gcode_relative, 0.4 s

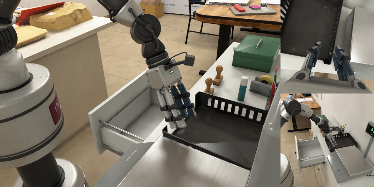R 568 -319 916, 28 -39 -88, -73 -68 7, 48. Camera 384 -825 1336, 12 84 -54, 98 -18 -7

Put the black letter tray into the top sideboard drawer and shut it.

G91 G1 X24.5 Y-67.3 Z0.0 A4.3 B-2.3 C-0.2 S48.5
